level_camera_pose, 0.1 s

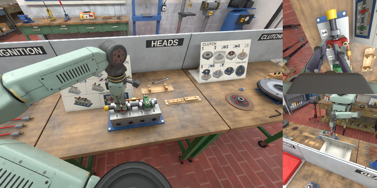R -91 389 335, 0 100 -1, 6 1 100, 21. Base. Head -10 44. Camera 543, 0 69 72, 100 0 0
R477597334500600499506501600021 B500500500 E500500

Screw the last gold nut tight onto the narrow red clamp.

R477597334500600499513501599000 E501500
